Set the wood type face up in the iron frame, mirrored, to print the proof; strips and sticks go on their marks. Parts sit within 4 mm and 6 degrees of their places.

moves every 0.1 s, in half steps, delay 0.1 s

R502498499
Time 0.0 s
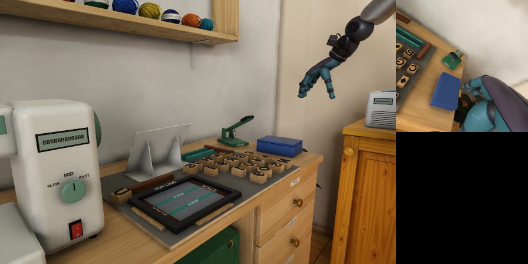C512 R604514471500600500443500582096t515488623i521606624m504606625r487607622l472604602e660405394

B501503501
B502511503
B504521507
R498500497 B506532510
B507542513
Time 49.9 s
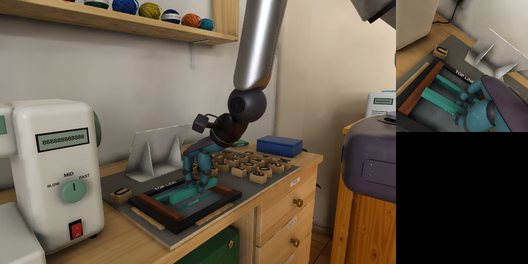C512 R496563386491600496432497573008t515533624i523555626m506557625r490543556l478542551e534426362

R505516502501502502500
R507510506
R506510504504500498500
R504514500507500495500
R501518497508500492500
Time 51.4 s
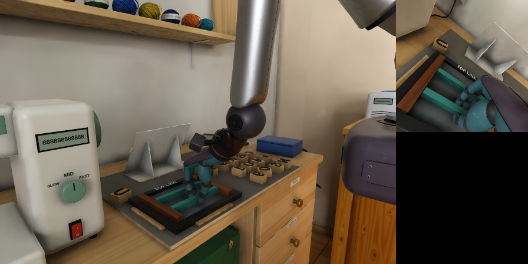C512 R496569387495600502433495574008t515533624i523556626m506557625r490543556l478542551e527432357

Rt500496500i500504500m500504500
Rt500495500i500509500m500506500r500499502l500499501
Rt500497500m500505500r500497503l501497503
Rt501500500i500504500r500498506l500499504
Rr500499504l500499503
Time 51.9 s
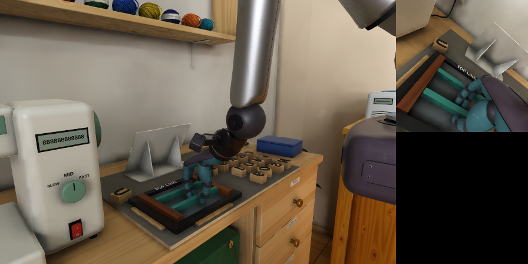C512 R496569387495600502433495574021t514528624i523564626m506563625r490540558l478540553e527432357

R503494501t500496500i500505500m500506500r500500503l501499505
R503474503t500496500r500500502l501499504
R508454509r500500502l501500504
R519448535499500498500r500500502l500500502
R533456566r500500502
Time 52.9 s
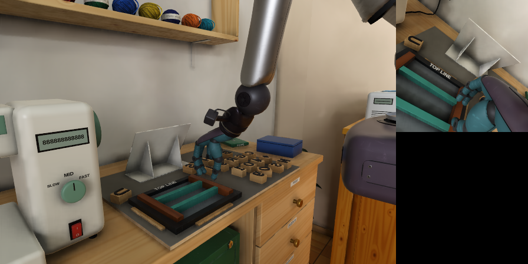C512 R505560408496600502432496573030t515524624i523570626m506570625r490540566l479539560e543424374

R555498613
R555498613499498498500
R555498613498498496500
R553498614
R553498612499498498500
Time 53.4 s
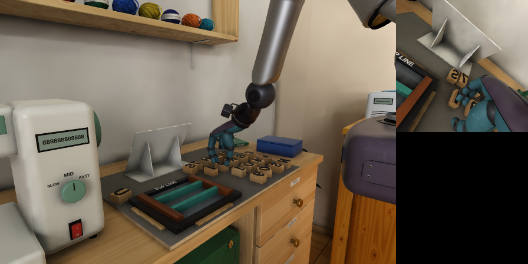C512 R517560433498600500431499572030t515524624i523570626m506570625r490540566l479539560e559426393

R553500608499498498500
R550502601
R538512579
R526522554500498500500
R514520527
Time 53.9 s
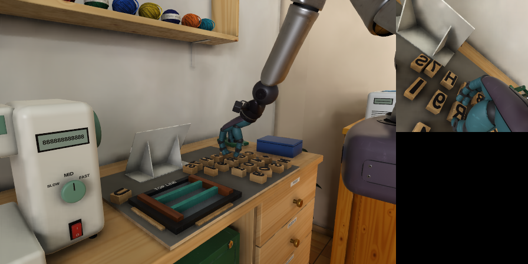C512 R527561454500600500430500571030t515524624i523570626m506570625r490540566l479539560e577433406

hold
hold
hold
hold
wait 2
R498500496
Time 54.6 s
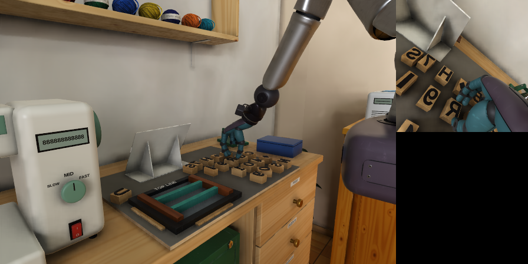C512 R528563456500600500429500571030t515524624i523570626m506570625r490540566l479539560e578434408

hold
hold
R501498497
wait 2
Rt500494500i500505499m500505500
Rt500489500i500511499m500511500
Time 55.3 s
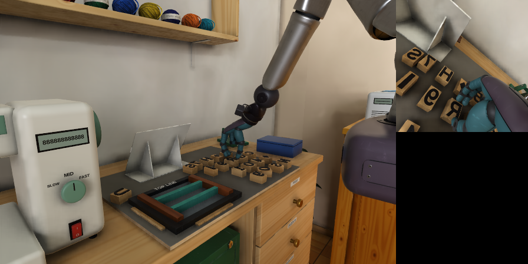C512 R528564456500600500429500571032t515523624i523571626m506571625r490540566l479539560e578434408

Ri500510500
hold
hold
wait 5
R502502499
R502514499
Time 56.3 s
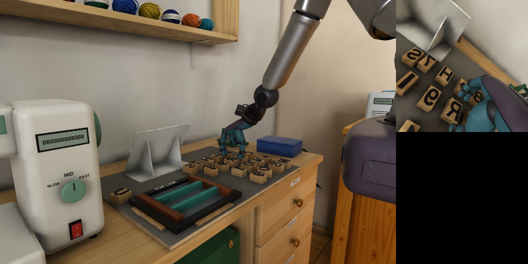C512 R528564456500600500429500571052t515514624i523580626m506580625r490540566l479539560e578434408

R501528497502500499500
R501526497
hold
hold
hold
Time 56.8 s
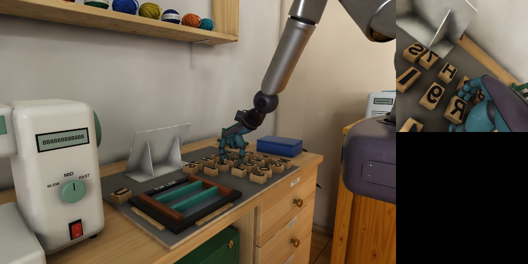C512 R528568456500600500429500571052t515514624i523580626m506580625r490540566l479539560e575437409

hold
Rt500507500i500495500m500495500
hold
Ri500495500m500495500
Rt500504500i500495500m500495500
Rt500499500i500495500m500495500
Rt500501500i500499500m500499500
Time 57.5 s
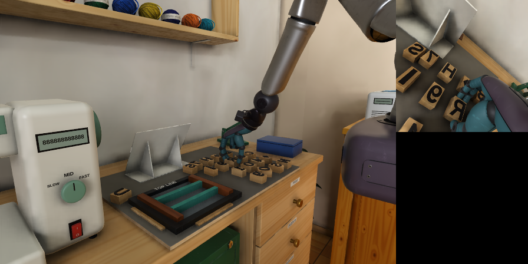C512 R528568456500600500429500571040t515520625i523574626m506574625r490540566l479539560e574437409

Rt501507499i500499499m500499499r500500499l500501499
Rt501513498i500497499m500498499r500500497l501500497
R501494497i500495499m500496499l501500497
R498472496t501511498i499493499m500494499r500500497l501500497
R493450488r500500497l501500497
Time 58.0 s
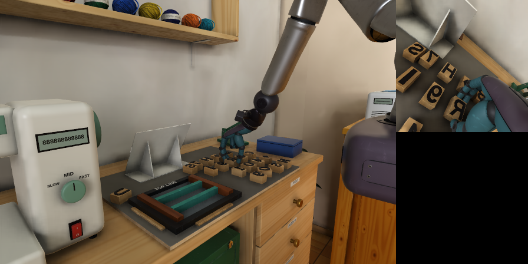C512 R528567456500600500429500571038t515521624i524574625m507574625r490540563l479539557e575436409

R470446465t501511498r500500497
R444458435r500500497l500500498
R421476412
R412488401i500494499r499501498l500501498
R410494397
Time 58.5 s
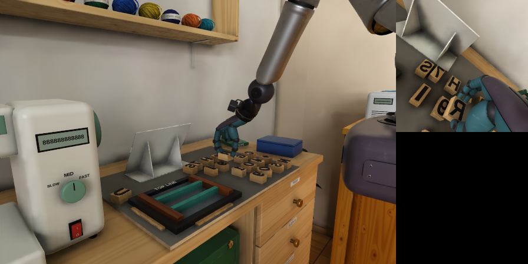C512 R516559443500600500429500570038t515521624i523574625m507574625r490540559l479539553e562428396

R410496397
R410498397r500501499l500501499
R410498397
R408498398
R410498397r500501499l500501499
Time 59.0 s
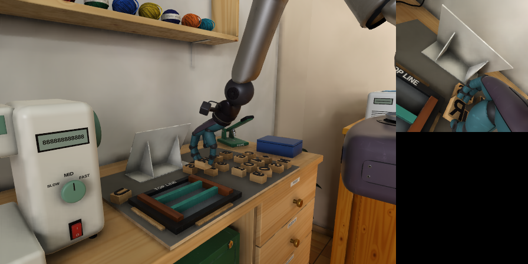C512 R496559421500600500429500571038t515521624i524574625m507574625r490541557l479541552e540426375

R410498397
R410498397
R411498399r499502499
R416500406
R432502423
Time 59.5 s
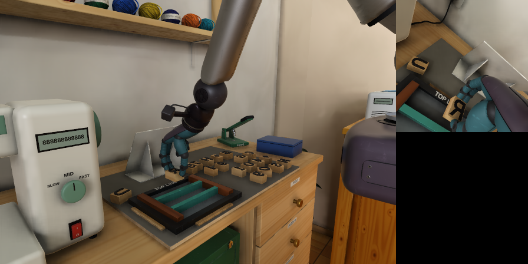C512 R478559401500600500429500571038t515521624i524574625m507574625r490543556l478542551e527430349

R451504443
R474504465
hold
hold
hold
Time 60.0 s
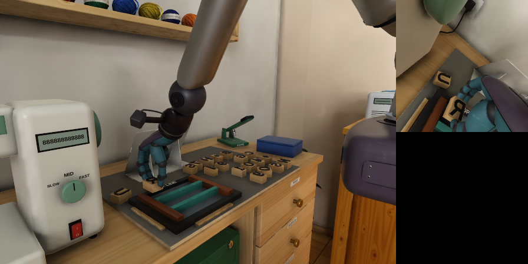C512 R469559391500600500429500571038t515521624i524574625m507574625r489543556l478542551e524433339

hold
hold
R503498501
R503498503
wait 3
R506500499502498499500
R509504496504498498500
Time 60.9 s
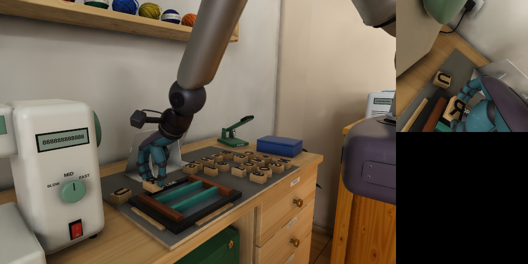C512 R470559392500600500429500571038t515521624i524574625m507574625r489543556l478542551e524433340

R509512496
R506518498
R504522500
R502522499
R499516498
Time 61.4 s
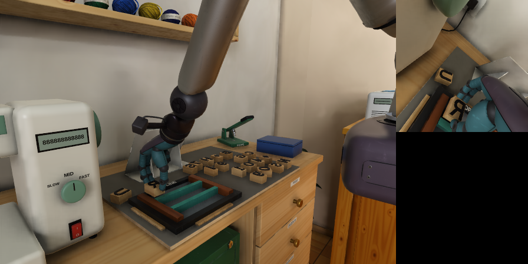C512 R471563391501600502428499570038t515521624i524574625m507574625r489543556l478542551e521436339

R496508495
hold
hold
hold
R502496499t501509499i499496500m500495499
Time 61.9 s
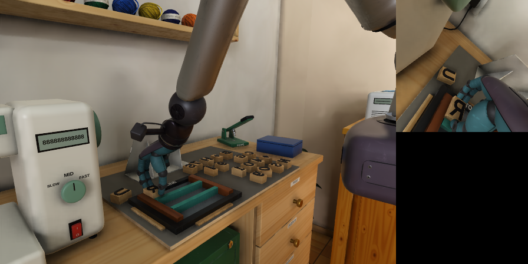C512 R470565391501600502429499570038t515521624i524574625m507574625r489543556l478542551e521437339

Rt500503500i500498500m500498500
Rt500499500i500501500m500501500
Rt500497500i500503500m500503500
R503498501m500503500
hold
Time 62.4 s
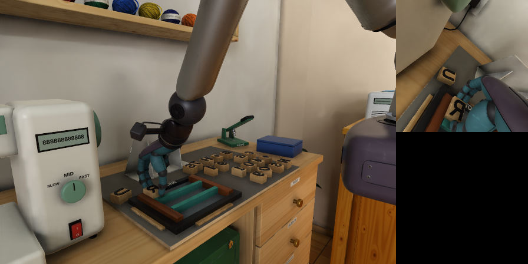C512 R470564391501600502429499570042t515519625i524576626m507576626r489543556l478542551e521437338

Rt500499500r500499502l500499501
Rt500499500r500498506l501498505
R507490506t500497500i500502500m500502500r500499504l500498504
R514474513r501497504l501499506
R532468534r501498504
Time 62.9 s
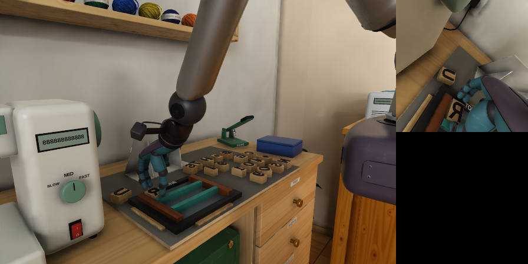C512 R470564391501600502428499570047t515516625i524578626m507578626r490541560l478540555e522436339

R551476559l501500503
R569488579498500501500r500500502
R578496591r500500502l500500501
R582496593
R582498593r499501501
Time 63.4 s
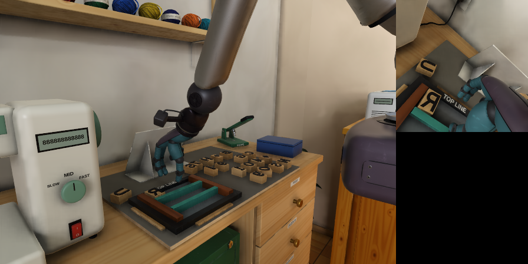C512 R482560406501600501429500570049t515515625i524579626m507579626r491539565l479539559e530429360

R582498593498500501500
R583500593498500501500
R582498593
R578498591499500503500
R566504578
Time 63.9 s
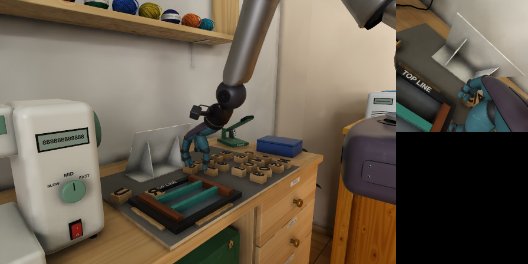C512 R499560426501600501428500570049t515515625i524579626m507579626r490540566l479540560e545428383

R550518555
R531524532
hold
hold
hold
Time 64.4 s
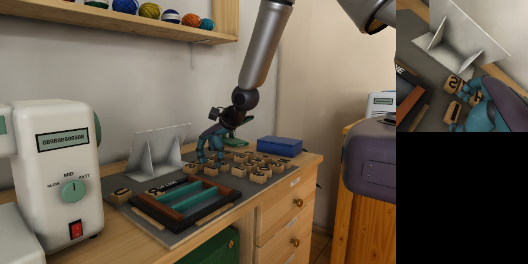C512 R507563435500600500429500570049t515515625i524579626m507579626r490540566l479540560e551430392

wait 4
R501500497
hold
hold
hold
R500514500e485512504
R500528500e478522509
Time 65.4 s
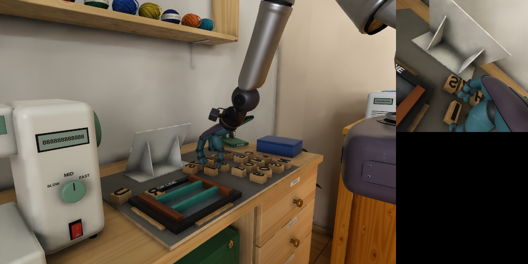C512 R507564435500600500429500570049t515515625i524579626m507579626r490540566l479540560e550431392

R500528500e478522509
R502514499
hold
hold
Rt500505500i500495500m499494500
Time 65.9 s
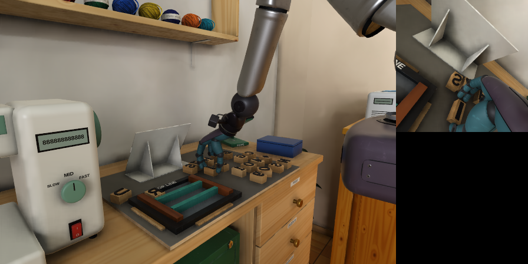C512 R507568435500600500429500570049t515515625i524579626m507579626r490540566l479540560e547433393

hold
Rt500505500i500494500m500494500
Rt500505500i500494500m500494500
Rt500501500i500499500m500499500
Rt501506499i500498499m500498499
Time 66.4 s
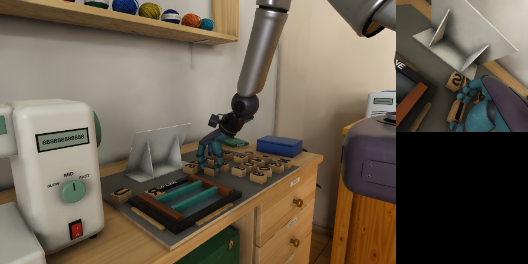C512 R507568435500600500429500570039t515518625i524572626m506572626r490540566l479540560e547433393

Rt501511498i499496499m500496498r500500497l500500498
Rt501513498i499494499m500494498l501500497
R502496499r500500497
R498474496t501512498i500493499m500493498r500500497l501501498
R493450490l501500498
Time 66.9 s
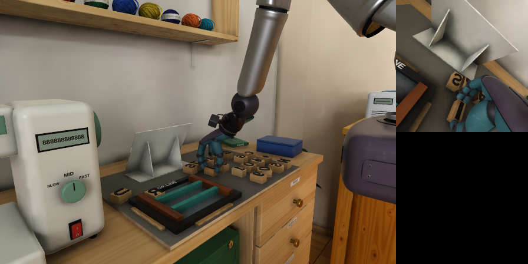C512 R507567435500600500429500570038t515520625i524573626m506572626r490540562l479540557e548433393

R472446464r500500497l500500498
R448456435
R426476410r500501497l500500498
R420488400
R417496394r500501498l500501498
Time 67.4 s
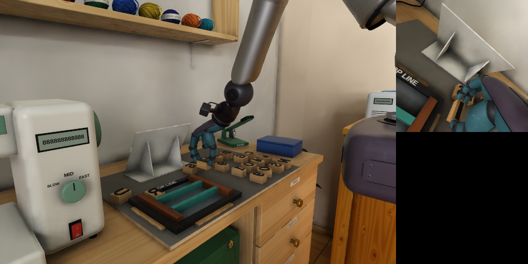C512 R498559424500600500428500570037t515520625i524572626m507572625r490540558l479540554e541427377

R418496396
R419498398
R422498405r500501499l500501499
R437502420
R455504441
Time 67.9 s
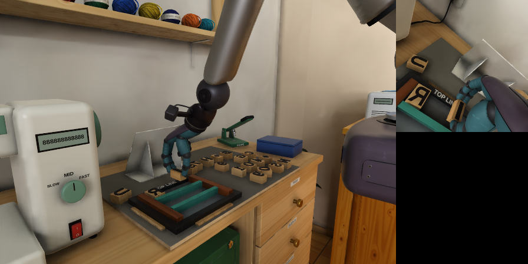C512 R480559402500600500429500570037t515520625i524572626m507572625r490541557l478542552e528429353

R475504467r500502499
R489502485
hold
hold
hold
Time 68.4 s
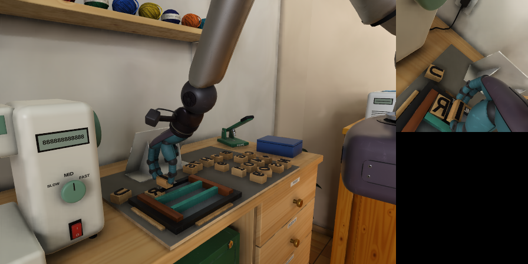C512 R475560396500600500429500570037t515520625i524572626m507572625r490543556l478542551e526431347

R503508501
R503518501
R503526501497500499500
R502526499
R498518496
R495508493
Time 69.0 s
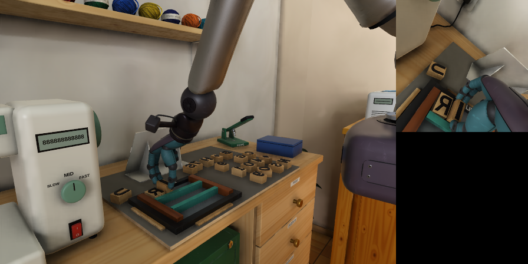C512 R475564396501600499429501570037t515520625i524572626m507572625r490543556l478542551e523434349

R492502492
R492500492
hold
hold
hold
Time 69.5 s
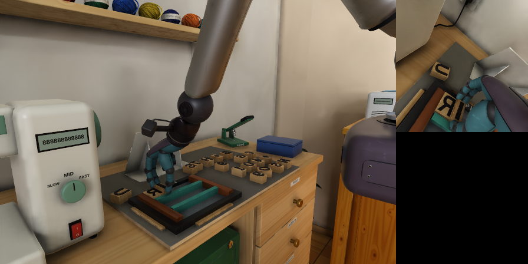C512 R473565395501600499429501570037t515520625i524572626m507572625r490543556l478542551e522435348

R502496499t501506499i499497499m500497499
Rt500501500i500501500m500500501
R502496499t500498500i500502500m500502500
Rt500496500i500504500m500504500
hold
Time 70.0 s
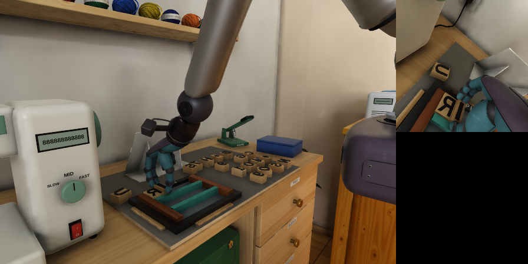C512 R473565395501600499429501570042t515517625i524575625m507574626r490543556l478542551e523435347

Rt500499500i500503500m500503500r500499501l500499501
Ri500501500r500499502l500500503
Rt500501500r500498506l500499504
Rr500499504
Rr500499507l501498504
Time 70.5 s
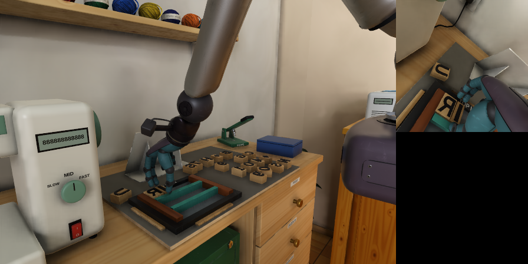C512 R473564395501600499429501570046t515516625i524577625m507577626r490541561l478541555e523434347

R503498501r500499505
Rr500499503l501499503
Rr500500502
hold
Rl500500501
R504498500
hold
R511490504500498500500t500497500i500503500m500503500
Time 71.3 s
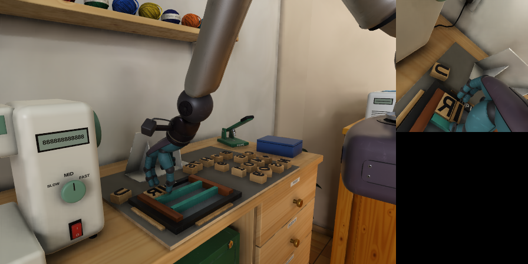C512 R473564395501600499429501570046t515516625i524577625m507577626r490541566l479539560e523434348

R521474508500496500500
R546468521500490500500
R576476535500482500500
R601488548500476500500
R613496551501474502500e583470628
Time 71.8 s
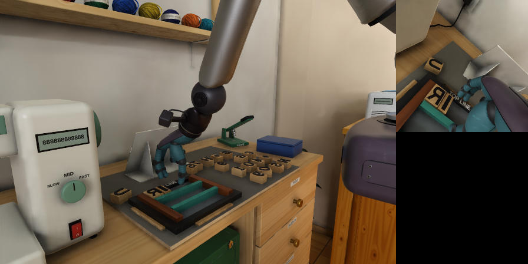C512 R484560400501600500423501563051t515514625i524580625m507580626r490541566l479539560e532427361

R618498552501472502500e592478624
R620498551499472503500e601484618
R621498553498470501500
R621498553498472501500
R621498553500472500500
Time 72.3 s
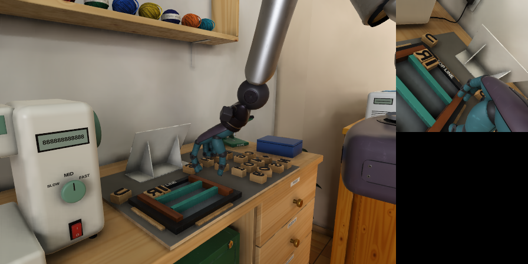C512 R510560412500600500411500546051t515514625i524580625m507580626r490541566l479539560e554424386

R621500555500472500500
R621500555500470500500
R621500555500470500500e621510548
R621500555500472500500e594508531
R617500550500472500500
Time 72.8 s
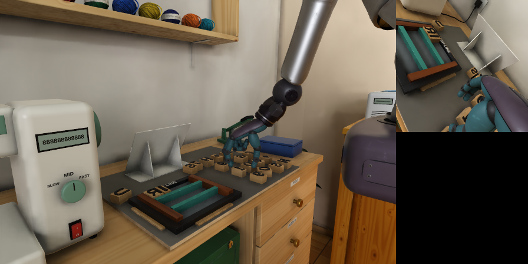C512 R535560424500600500403499526051t515514625i524580625m507580626r490541566l479539560e580425399

R601508542499476498500
R575522529499482498500
R546524517
R522518506500494500500
R509506501
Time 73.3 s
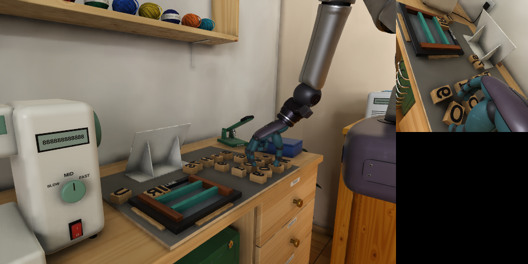C512 R550563430500600500401500514051t515514625i524580625m507580626r490541566l479539560e586428403

hold
R502498499500500500500
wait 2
R499508498500498500500
R497516497500496500500
R497522497500496500500
